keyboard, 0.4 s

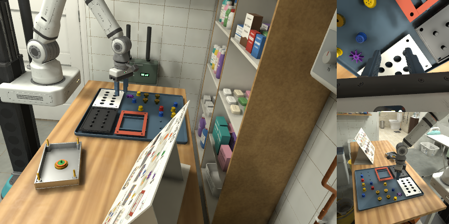R -174 528 1071, 0 100 -1, -55 -1 -83, 46. Base. Camera 614, 5 50 86, 99 -10 0

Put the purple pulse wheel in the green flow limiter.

> d23 f15 w80 q8
